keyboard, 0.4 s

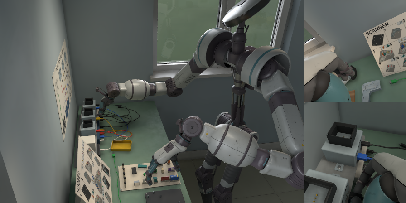R -373 1079 1725, -36 84 -39, -12 38 92, 0, tips 25 43 133, 28 70 135, 9 56 78. L 55 858 912, 0 100 0, 89 0 46, 119, tips 21 14 152, 30 -130 154, 6 -130 154. Base. Camera 1911, 0 49 87, 100 -1 0

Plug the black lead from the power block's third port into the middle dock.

R> a3 s1 thumb 0 7 -5 index 1 -6 -5
